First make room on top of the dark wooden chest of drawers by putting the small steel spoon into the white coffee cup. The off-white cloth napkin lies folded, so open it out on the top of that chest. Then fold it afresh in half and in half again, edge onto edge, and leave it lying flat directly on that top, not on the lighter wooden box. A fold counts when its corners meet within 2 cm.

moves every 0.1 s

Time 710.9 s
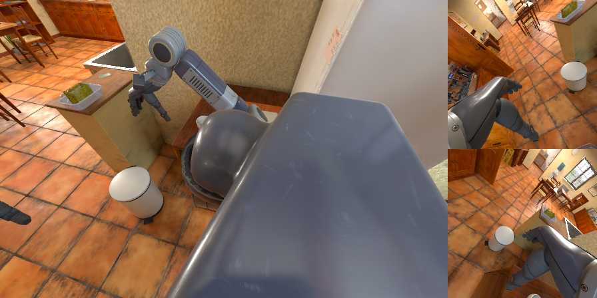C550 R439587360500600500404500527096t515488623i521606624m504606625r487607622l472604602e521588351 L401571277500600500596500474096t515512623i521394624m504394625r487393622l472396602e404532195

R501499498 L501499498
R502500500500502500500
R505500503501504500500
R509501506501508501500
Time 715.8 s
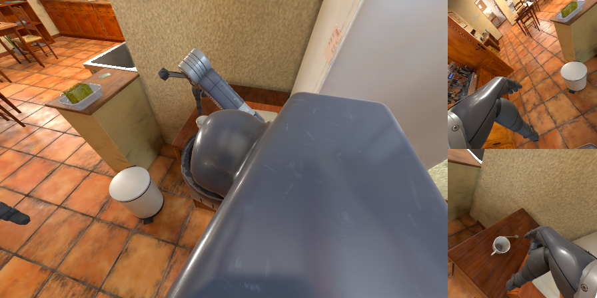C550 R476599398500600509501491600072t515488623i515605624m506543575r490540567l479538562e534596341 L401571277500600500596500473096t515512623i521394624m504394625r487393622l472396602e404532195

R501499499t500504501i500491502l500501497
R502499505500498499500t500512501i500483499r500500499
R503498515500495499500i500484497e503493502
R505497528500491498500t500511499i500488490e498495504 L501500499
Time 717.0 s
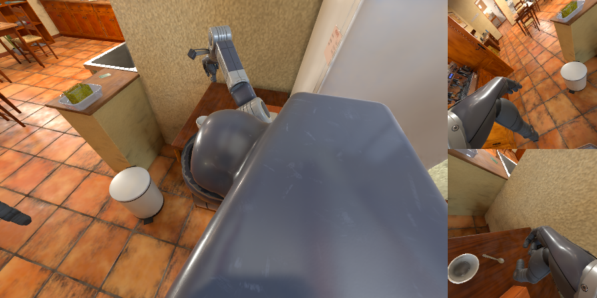C550 R483598445507599508455496589015t517526606i517568608m506543575r490540566l479539559e521582353 L401571277500600500596500474096t515512623i521394624m504394625r487393622l472396602e403533195

R506498534501490498500t500497500i500497500m500500499r500501500l501500500
R504497524501493499500t500501500r500501500
R503497513501496499500t501503500r500500501l500500501
R502497504501498499500t501504500
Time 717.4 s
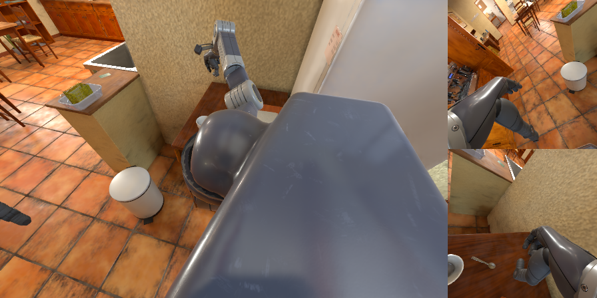C550 R485597454509599509446497584012t517527606i517565608m506543573r490540566l479539560e514571357 L401571276500600500596500473096t515512623i521394624m504394625r487393622l472396602e404533194

R502498500t501505499i501494498r500500499l500500499
Rt501511495i502488494m500500497r500500497l500500497
Rt500502499i500498499m500501501r500500499l501500500
Rt500497501i499505502r500500501l500500501
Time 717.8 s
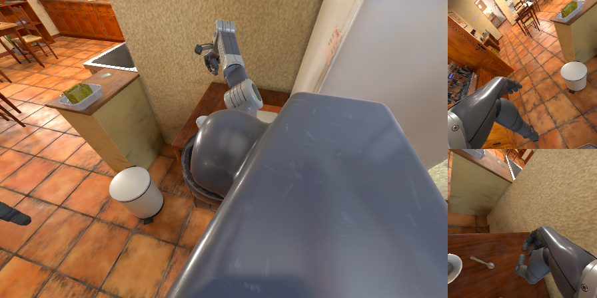C550 R485597455509599509446497584003t518533604i519559605m506543573r490540565l479539559e513571357 L401571277500600500596500473096t515512623i521394624m504394625r487393622l472396602e404533195

R500502498m500500502e501502500 L501502498e500504501
R500507498m500500501e501507500 L501508498e500509501
R501513498e499513500 L501514498e500515501
R501518498e498518500 L501518499e500519502
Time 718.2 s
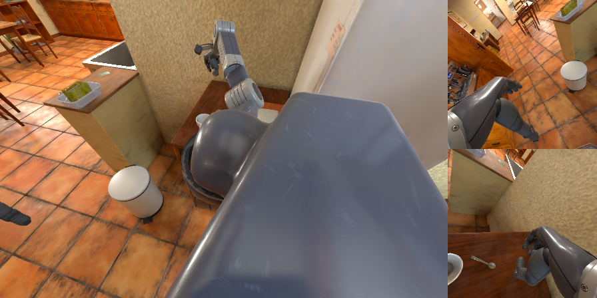C550 R485597455509599509446497584010t518529606i518565608m506544574r490540566l478539559e514569358 L401571276500600500596500473096t515512623i521394624m504394625r487393622l472396602e404531195

R501523498e498522500 L501523499e499523502
R501523498e499523500 L501524499e499523501
R501522498e499522500 L501523498e500523501
R501522498e498522500 L501522498e500523501
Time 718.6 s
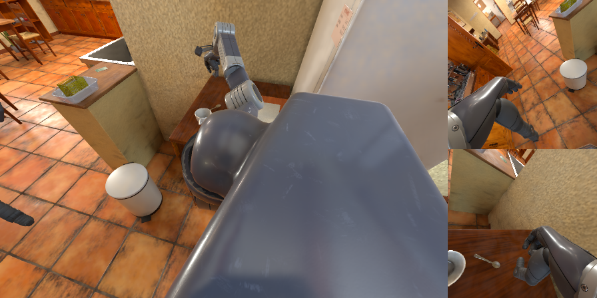C550 R485599454509599509446497584010t518529606i518565608m506544574r490540566l478539559e514570357 L401573276500600500596500473096t515512623i521394624m504394625r487393622l472396602e403532194

R501520498e498521500 L501521498e500522501
R500519498e498520500 L501520498e500521501
R501519499e498520500 L500520498e500521501
R501520499e498520500 L500520498e500522501
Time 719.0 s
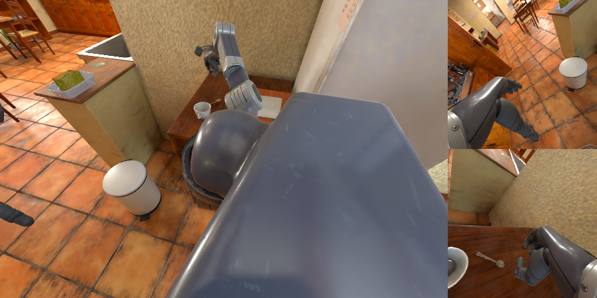C550 R485599455509599509446497584010t518529606i518565608m506544574r490540566l478539559e514570357 L401573276500600500596500473096t515512623i521394624m504394625r487393622l472396602e403532194

R501521498e499521500 L501522499e500523502
R500520498e499521500 L501521499e500522502
R501520498e499521500 L501521499e500522502
R501519498e498520500 L501520498e500521501
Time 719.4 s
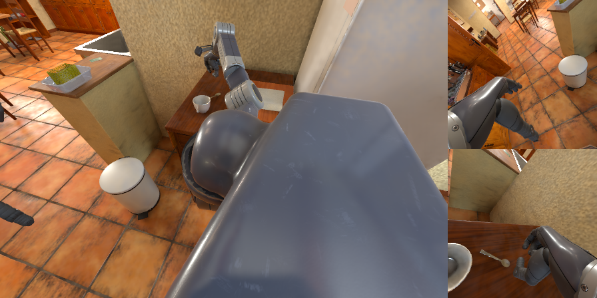C550 R485599455509599509446497584010t518529606i518565608m506544574r490540566l478539559e514570357 L401573277500600500596500473096t515512623i521394624m504394625r487393622l472396602e403532195

R501518498e498519500 L501519498e500520501
R500518498e498519500 L501519498e500520501
R501518499e498519501 L501518499e500520502
R501515499e498517501 L501515499e501519502
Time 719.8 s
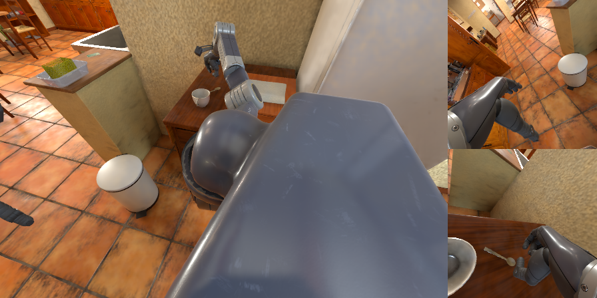C550 R485598455509599509446497584010t518529606i518565608m506544574r490540566l478539559e514570357 L401572277500600500596500474096t515512623i521394624m504394625r487393622l472396602e403532195

R501509498e499512501 L501510499e501513501
R500503498 Le501505501
L501500498
hold
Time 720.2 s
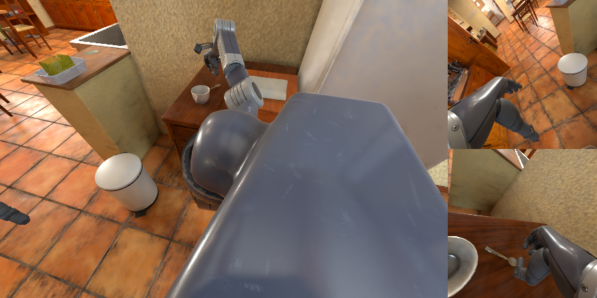C550 R485597455509599509446497584010t518529606i518565608m506544574r490540566l478539559e514570358 L401571277500600500596500473096t515512623i521394624m504394625r487393622l472396602e404532195

R501500498
hold
Rt500499500i500502500
R500504498
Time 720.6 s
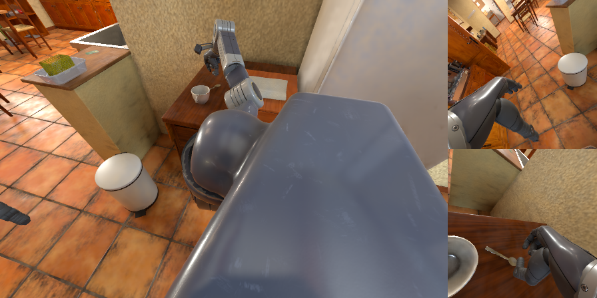C550 R485597455509599509446497584011t518528606i518566608m506544574r490540566l478539559e514570358 L401571277500600500596500473096t515512623i521394624m504394625r487393622l472396602e404532195

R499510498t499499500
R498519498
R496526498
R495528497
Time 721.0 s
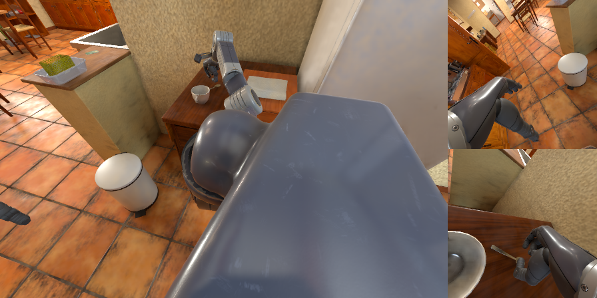C550 R483607454509599509446497584012t517528606i518567608m506544574r490540566l478539559e514575357 L401571277500600500596500473096t515512623i521394624m504394625r487393622l472396602e404532195

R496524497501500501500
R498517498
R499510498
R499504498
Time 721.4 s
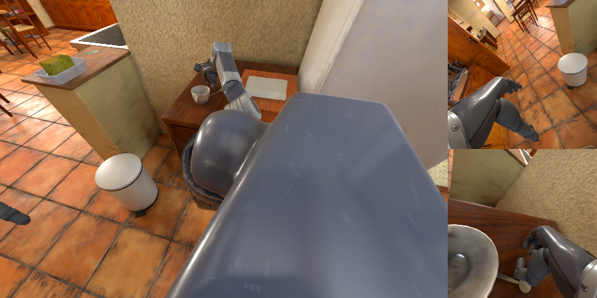C550 R482614454508599510446496584012t517528606i518567608m506544574r490540566l478539559e514580355 L401571277500600500596500473096t515512623i521394624m504394625r487393622l472396602e404532195

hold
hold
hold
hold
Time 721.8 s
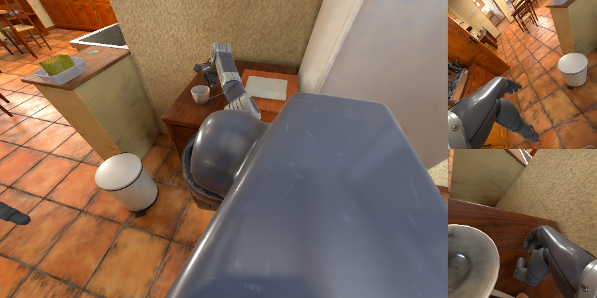C550 R482614454508599510446496584012t517528606i518567608m506544574r490540566l478539559e513581355 L401571277500600500596500473096t515512623i521394624m504394625r487393622l472396602e404532195

R504499494499499501500t500501500i500498499
R508499488498497502500t501505499i501495498m500500498r500500498l501500499
R514500481497496504500t500502499i500498499m500500499r500500499l501500500
R518501475496495506500t501506498i501495498m500500497r500500498l500500498
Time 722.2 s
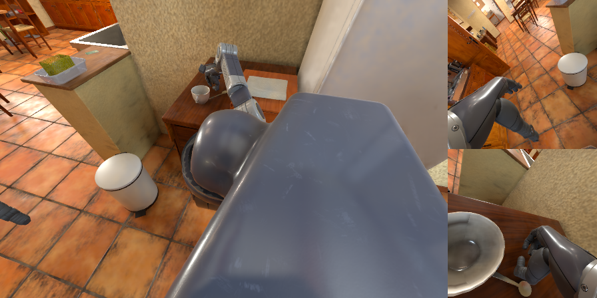C550 R486614448504600507443497582008t518531605i518563606m506544573r490540565l479539559e518584353 L401571277500600500596500473096t515512623i521394624m504394625r487393622l472396602e404532195

R517503476496495506500t500498501i499502501m500500501r500500501l500500501
R512505482497496505500
R506506490i499503502
R502507496499499500500
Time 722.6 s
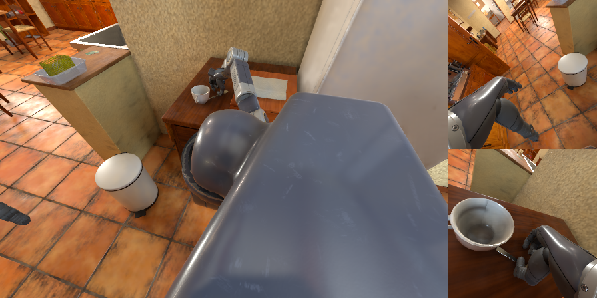C550 R489617442498600503439496579010t518529606i517565608m506544574r490540566l479539560e523590349 L401571277500600500596500473096t515512623i521394624m504394625r487393622l472396602e404532195

R501504498
hold
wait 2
R501500499
R501502499t500500501
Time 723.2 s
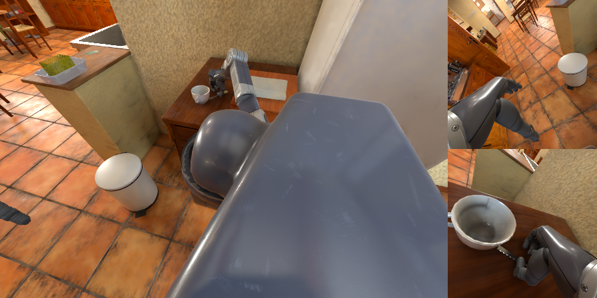C550 R490618442498600503439497579010t518529606i517565608m506544574r490540566l479539560e523590349 L401571277500600500596500473096t515512623i521394624m504394625r487393622l472396602e404532195

R501505499
R501507499
R501499499
hold
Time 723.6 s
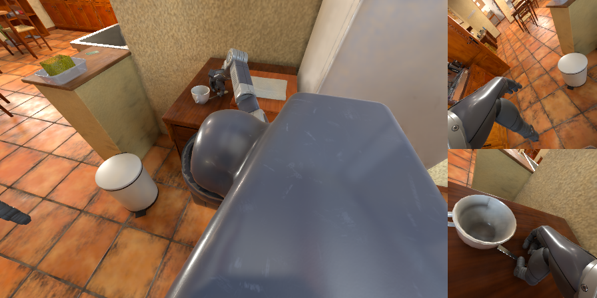C550 R490617442498600503439497579010t518529606i517565608m506544574r490540566l479539560e523590350 L401571277500600500596500474096t515512623i521394624m504394625r487393622l472396602e404532195

Rt500499501
hold
hold
Rt500499501
Rt500504500i501495500
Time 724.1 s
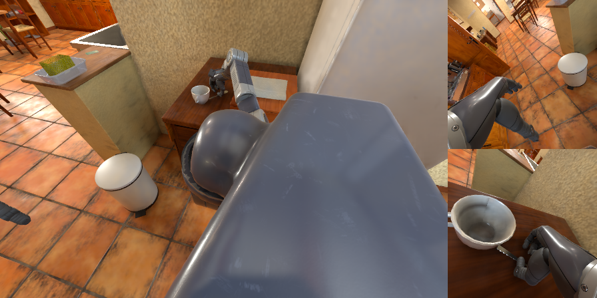C550 R490617442498600503439497579010t518530606i517565608m506544574r490540566l479539560e523590349 L401571277500600500596500474096t515512623i521394624m504394625r487393622l472396602e404532195

hold
R500500499t500504500i501495500
Ri500495500
Ri500495500
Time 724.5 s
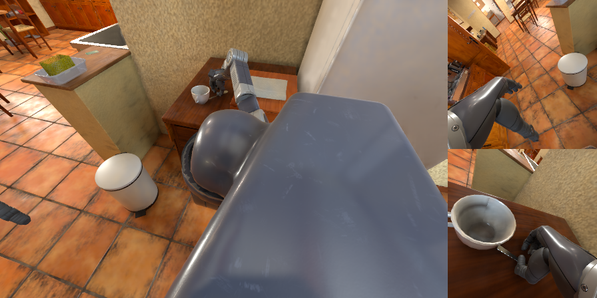C550 R490618442498600503439497579003t517534606i518559608m506544574r490540566l479539560e523590349 L401571277500600500596500473096t515512623i521394624m504394625r487393622l472396602e404532195

Rt500501501i500495500
Rt500502501i501495500
Rt500503500i501495499
Rt500503500
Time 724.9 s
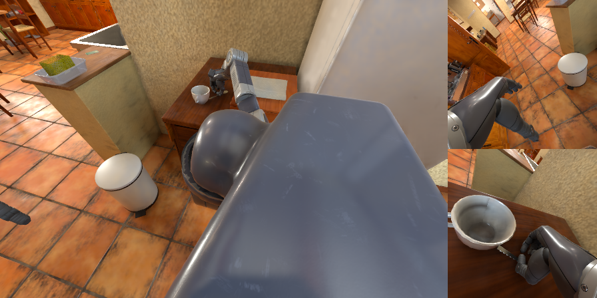C550 R490617442498600503439497579000t517536606i519553608m506543574r490540566l479539560e523590350 L401571277500600500596500473096t515512623i521394624m504394625r487393622l472396602e404532195

Rt500503500
R501500499t500503500i500499500
Rt500504500i500499500
Rt500504500
Rt500500499
Rt500501499i500497498m500500498r500500498l500500498
R501498499m500500497r500500497
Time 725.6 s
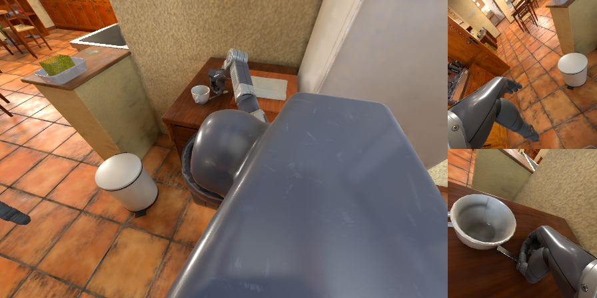C550 R490618442498600503439497579000t517540606i519552608m506543573r490540566l479539559e523590349 L401571277500600500596500473096t515512623i521394624m504394625r487393622l472396602e404532195

R501496499m500500497l500500497
R502494499m500500497r500500497
R503489500m500500497r500501498l500501498
R504483501r500501498
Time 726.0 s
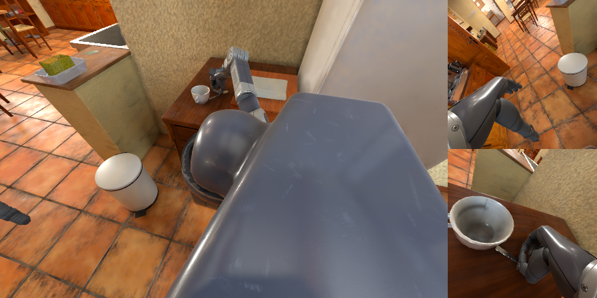C550 R490616442498600503439497579000t517540606i519551607m506544569r490541562l478540556e523589350 L401571277500600500596500473096t515512623i521394624m504394625r487393622l472396602e404532195

R504478502
R505474503l501500499
R505472503
R505475502
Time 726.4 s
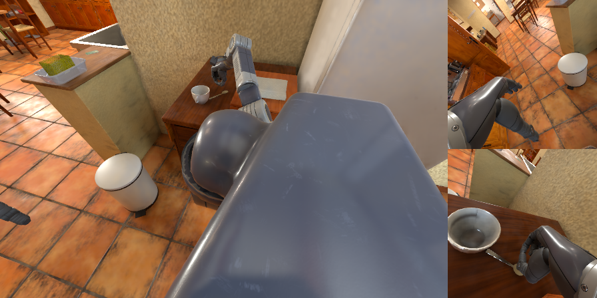C550 R492605444498600503439497579000t517540606i519551607m506544568r490541561l479540555e523582353 L401571277500600500596500473096t515512623i521394624m504394625r487393622l472396602e404532195

R503485500
hold
hold
hold
hold
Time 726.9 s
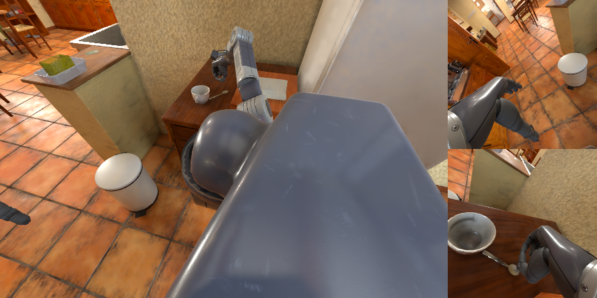C550 R493602444498600503439497579000t517540606i519551607m506544568r490541561l479540555e523580353 L401571277500600500596500473096t515512623i521394624m504394625r487393622l472396602e404532195

R499502498
R498506497t501498500i500503500m500500501r500500501l500500501
R496513495500500501500t500492500i499510500m500500502r500499503l500499503
R495518494t500489500i498514500m500501504r500498504l500499504
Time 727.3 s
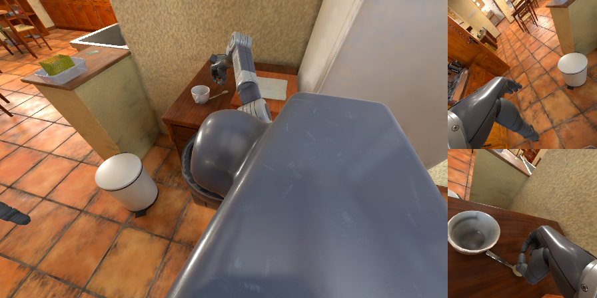C550 R491606443497600503439496579000t518535606i519558607m506544570r491540563l479540557e523583352 L401571277500600500596500473096t515512623i521394624m504394625r487393622l472396602e404532195

R495521494t500490501l500499503
R496522495m500500502r500500502
R498520496t500498500m500500502l500500501
R499516497
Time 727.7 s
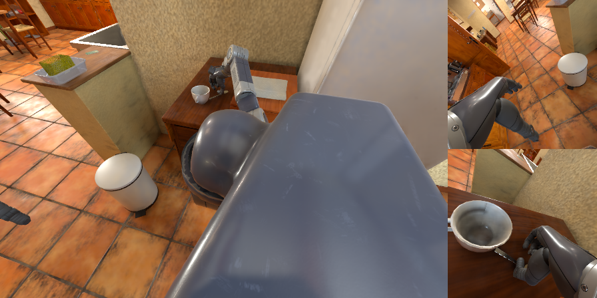C550 R490616442497600503439496579012t518528606i517566608m506544573r491540565l479539559e522589350 L401571277500600500596500473096t515512623i521394624m504394625r487393622l472396602e404532195

R500511498m500500501
R501506499e502500499
hold
hold
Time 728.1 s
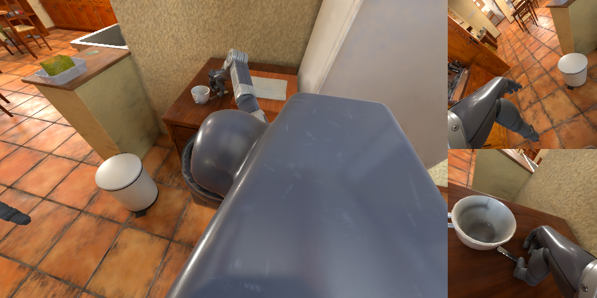C550 R489618442497600503439496579012t517528605i517566608m506544574r491540566l479539560e523590350 L401571277500600500596500473096t515512623i521394624m504394625r487393622l472396602e404532195

Rt500499501
hold
R501502499t500499502
R501503499
R501505499
R501507499
R501509499
R501500500t500498502
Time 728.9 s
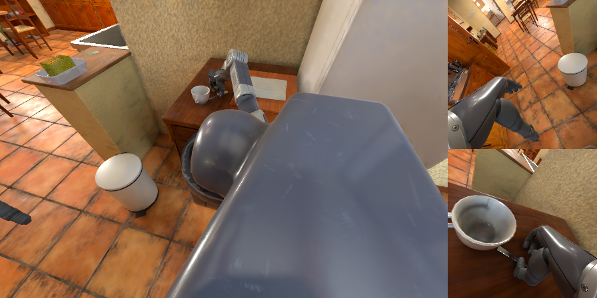C550 R489618443497600503439496579011t517529605i517566608m506544574r491540566l479539560e522590350 L401571277500600500596500474096t515512623i521394624m504394625r487393622l472396602e404532196

Rt500498503
hold
R501501498
hold
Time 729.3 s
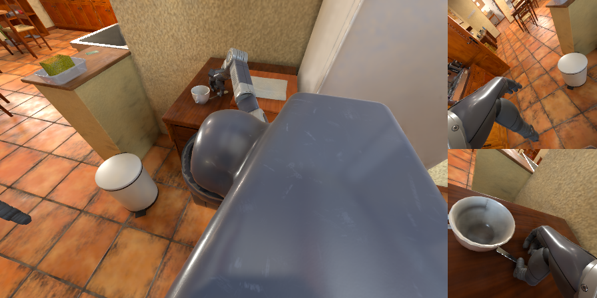C550 R489617442498600503439496579012t517528607i517566608m506544574r491540566l479539560e522590350 L401571277500600500596500473096t515512623i521394624m504394625r487393622l472396602e404532195

hold
R501498498
R502496497
R504494492500501500500
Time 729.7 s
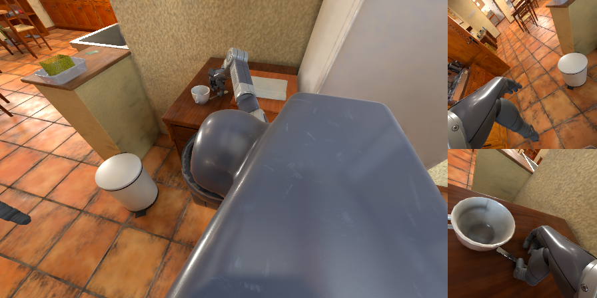C550 R490617442498600503439496579013t517527608i517566608m506544574r491540566l479539560e523590349 L401571277500600500596500473096t515512623i521394624m504394625r487393622l472396602e404532195

R505493487t500500499
R505497487
R504503490
R503505494t500501499
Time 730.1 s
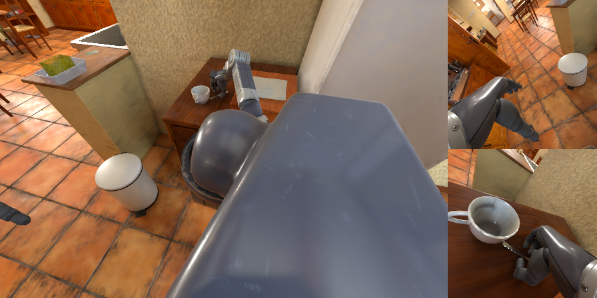C550 R491617437498600503440496580013t517527607i517566608m506544574r491540566l479539560e525594347 L401571277500600500596500474096t515512623i521394624m504394625r487393622l472396602e404532195

R501504497
R500501499
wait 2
R501499499
R501501499
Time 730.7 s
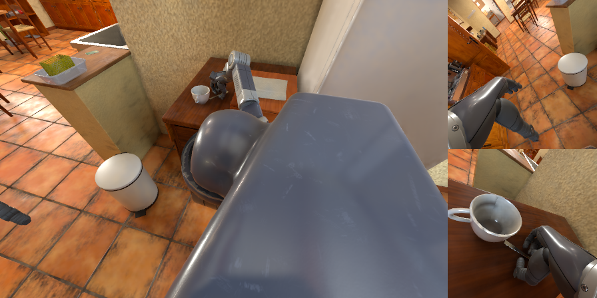C550 R491618437498600503439496580012t517528606i517566608m506544574r491540566l479539560e526595346 L401571277500600500596500473096t515512623i521394624m504394625r487393622l472396602e404532195

R500502499
R500503499
R500504499
R501504499
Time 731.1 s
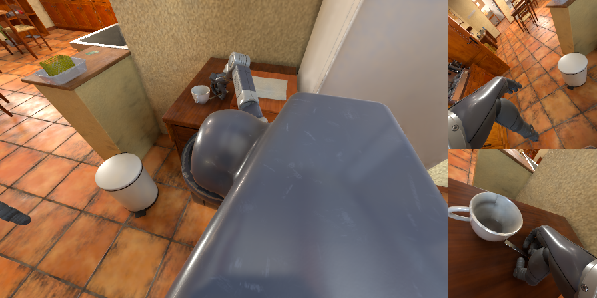C550 R491619437498600503439496580012t517528606i517566608m506544574r491540566l479539560e525595346 L401571277500600500596500473096t515512623i521394624m504394625r487393622l472396602e404532195

R501499499
hold
Rt500499501
hold
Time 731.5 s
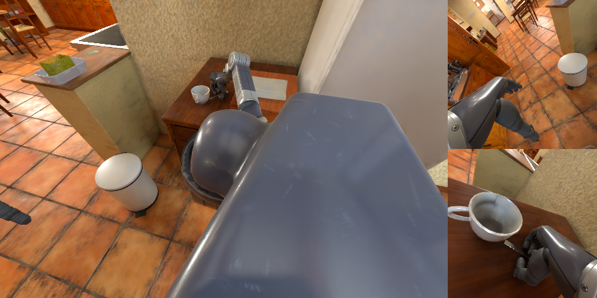C550 R491619437498600503439497580012t517528606i517566607m506544574r491540566l479539560e525595346 L401571277500600500596500473096t515512623i521394624m504394625r487393622l472396602e404532195

hold
hold
Rt500502500i500498500
Rt500505500i500495500
hold
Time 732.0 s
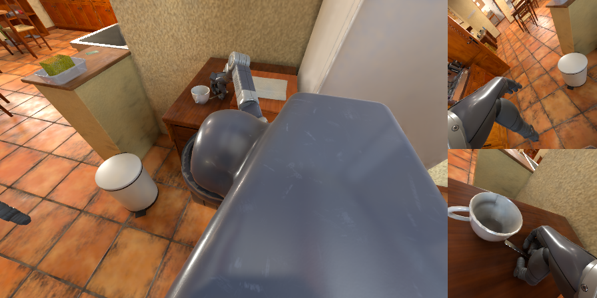C550 R491619437498600503439497580009t517530606i518564608m506544574r491540566l479539560e525595346 L401571277500600500596500473096t515512623i521394624m504394625r487393622l472396602e404532195

Ri500495500
Ri500495500
Rt500501500i500495500
Rt500502500i500495500
